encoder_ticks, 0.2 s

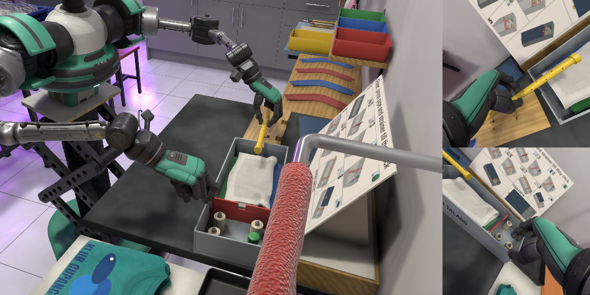R joints 80 65 -70 92 79 -45 4, 631 -290 133, 18 8 -98, 91 37 20, 28, tips 15 25 125, 23 68 125, 6 68 125, -10 40 66, -21 39 60. L joints 91 33 -80 84 51 -76 62, 648 123 121, 0 0 -100, -99 -16 0, 10, tips 16 -35 124, 23 -61 125, 5 -60 125, -10 -43 56, -22 -42 51. Torso joints 225. Base. Camera 909 -796 664, -33 75 -57, 90 43 4
2964,2783,1250,3093,2950,1531,2099,28,15,25,125,23,68,125,6,68,125,-10,40,66,-21,39,60,3081,2422,1135,3004,2627,1179,2757,10,16,-35,124,23,-61,125,5,-60,125,-10,-43,56,-22,-42,51,225,0,0,2048

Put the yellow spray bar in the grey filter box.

2964,2783,1250,3093,2950,1531,2099,28,14,25,124,23,68,125,6,69,126,-10,40,65,-21,39,60,3084,2349,1136,2951,2613,1166,2774,0,18,-57,116,22,-50,121,5,-49,120,-10,-44,55,-22,-42,51,225,0,0,2048
